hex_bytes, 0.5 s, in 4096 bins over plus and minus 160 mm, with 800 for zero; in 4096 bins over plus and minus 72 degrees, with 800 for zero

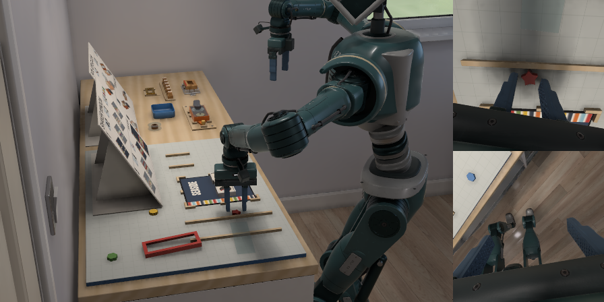R 164 613 1997, 0 100 0, 39 0 92, 110. L 12 835 1491, 1 100 0, -100 1 -2, 33. Base. Camera 871, -1 41 91, 100 2 0

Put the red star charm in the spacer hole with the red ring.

8008008008008008000007FD7F8846800800800D6C800800800
